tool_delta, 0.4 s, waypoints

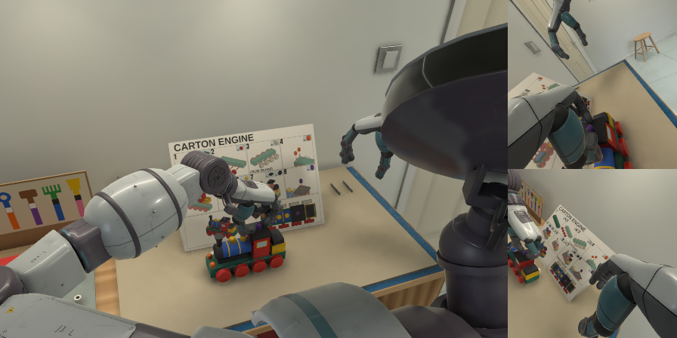R 295 568 868, -5 100 -4, -67 0 74, 76, tips 22 10 153, 34 106 155, 9 106 155. L 25 698 762, 7 100 5, -82 8 -57, 11, tips 24 -35 133, 26 -79 135, 9 -55 85. Base. Camera 822, 1 56 83, 100 -2 0

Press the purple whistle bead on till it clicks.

R500500500500500500501t500499500i500500500m500500500 L500499486500500500497t500498500i500499500m500500507 B500500500
